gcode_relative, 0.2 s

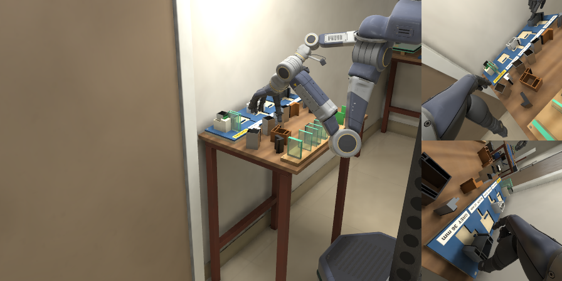R 632 -155 85, 44 2 -90, -5 100 0, 56, tips 15 -2 125, 15 95 125, 6 43 73, -10 41 63, -22 40 58. L 388 339 178, 0 0 -100, -97 26 0, 96, tips 15 12 123, 21 -106 124, 4 -106 125, -13 -107 122, -28 -104 102. Base. Camera -464 1627 880, 59 -66 -46, -76 -65 -3

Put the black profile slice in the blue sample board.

T1 G91 G1 X-43.4 Y1.4 Z6.0 A0.0 B0.3 C4.6 S55.9
T1 M100 (ring) 0.0 0.1 0.9
T2 G91 G1 X-0.3 Y-0.2 Z0.2
